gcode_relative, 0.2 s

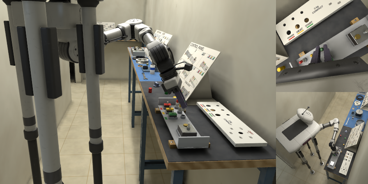R 246 -485 81, 1 -50 -86, -100 -2 -1, 12. Base. Camera -611 -528 405, 91 25 -32, 27 -96 3

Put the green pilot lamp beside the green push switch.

G91 G1 X-0.9 Y-0.8 Z-9.5 A0.0 B0.0 C0.0 S0.0
